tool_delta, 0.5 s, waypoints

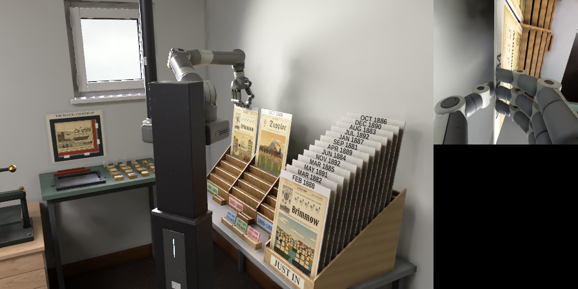R 150 295 2203, 13 99 6, -88 14 -45, 0, tips 0 -27 176, 30 -7 166, 0 -7 166, -30 -7 166. Base. Camera 820, -1 23 97, 100 3 0

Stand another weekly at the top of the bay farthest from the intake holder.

R500500501500500500530t500482499i500514508m500514508r500514508
